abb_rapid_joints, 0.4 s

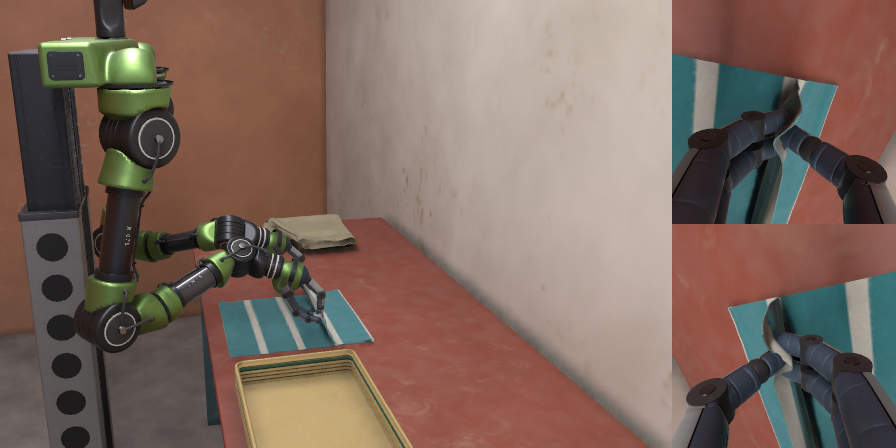R joints -33 -22 127 -54 -54 -123, 452 -120 869, 53 -7 -84, -83 16 -53, 0, tips 0 -6 145, 12 4 147, -12 3 146. L joints -30 -24 128 -52 -50 -126, 453 136 870, 53 7 -84, 83 16 54, 0, tips 0 5 142, 12 -4 145, -12 -5 145. Torso joints 588. Base. Camera 125 -1623 1539, 23 93 -28, 97 -24 0
T_ROB_R: MoveAbsJ [-33.5,-22.2,127.1,-54.1,-53.5,-123.4], vmax, fine, tool0;
T_ROB_R: g_MoveTo 0.0;
T_ROB_R: Set_thumb [0.0,-5.9,145.0];
T_ROB_R: Set_index [11.5,3.7,147.2];
T_ROB_R: Set_middle [-11.5,2.6,146.2];
T_ROB_L: MoveAbsJ [-29.9,-23.8,128.2,-51.9,-50.2,-125.6], vmax, fine, tool0;
T_ROB_L: g_MoveTo 0.0;
T_ROB_L: Set_thumb [0.0,5.4,142.1];
T_ROB_L: Set_index [11.5,-4.5,144.6];
T_ROB_L: Set_middle [-11.5,-5.0,144.6];
Set_torso [587.9];
Set_base [0.0,0.0,0.0];

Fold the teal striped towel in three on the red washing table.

T_ROB_R: MoveAbsJ [-38.2,-26.4,121.6,-68.6,-51.1,-107.0], vmax, fine, tool0;
T_ROB_R: Set_thumb [0.0,17.0,131.7];
T_ROB_R: Set_index [11.5,-16.3,136.3];
T_ROB_R: Set_middle [-11.5,-15.3,136.2];
T_ROB_L: MoveAbsJ [-34.6,-27.8,122.6,-67.5,-47.6,-108.2], vmax, fine, tool0;
T_ROB_L: Set_thumb [0.0,-9.9,133.0];
T_ROB_L: Set_index [11.5,8.7,137.9];
T_ROB_L: Set_middle [-11.5,8.9,138.2];
Set_base [0.2,0.0,0.0];
